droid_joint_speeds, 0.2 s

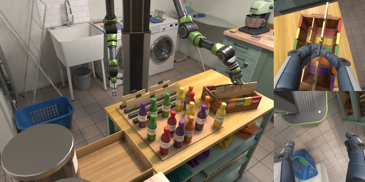R joints 3 -24 64 -2 -74 -1, 99 -224 696, 9 0 -100, 100 -1 9, 126, tips 0 -75 146, 12 74 147, -12 74 147. L joints 19 34 57 -21 -54 164, 654 529 1045, -21 48 -85, 98 16 -15, 0, tips 0 7 145, 12 -9 145, -12 -9 146. Torso joints 829. Base. Camera 1658 -284 1731, -82 14 -56, 16 99 1

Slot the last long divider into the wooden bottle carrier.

[0.00, 0.00, 0.00, 0.00, 0.00, 0.00, 0.00, 0.000, 0.000, 0.000, 0.000, 0.000, 0.000, 0.000, 0.000, 0.000, 0.00, 0.04, -0.30, -0.07, 0.24, 0.12, 1.00, 0.000, 0.000, 0.000, 0.000, 0.000, 0.000, 0.000, 0.000, 0.000, 0.000, 0.000, 0.000, 0.00]
